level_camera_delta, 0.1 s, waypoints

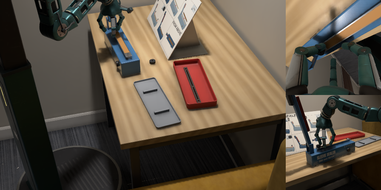R -188 942 1707, -5 100 4, -75 -1 -66, 52, tips 0 -33 152, 30 17 153, -31 18 153. Base. Camera 1056, -3 61 79, 100 5 0

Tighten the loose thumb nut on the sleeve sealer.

R513499523500501500501t500498500i500501500m500500500 B500500500
